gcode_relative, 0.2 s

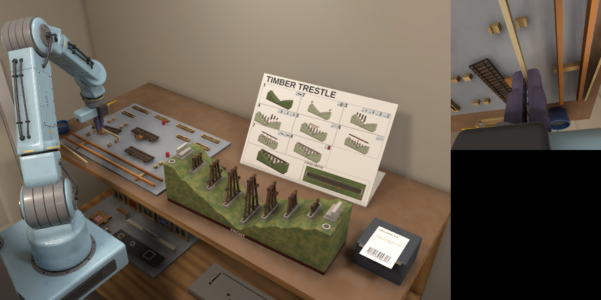R 437 301 75, 1 1 -100, -100 0 -1, 3. Base. Camera -320 -878 851, 64 53 -55, 63 -78 -2

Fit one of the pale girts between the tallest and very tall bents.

G91 G1 X1.9 Y-40.2 Z25.1 A0.0 B-0.1 C0.5 S0.0
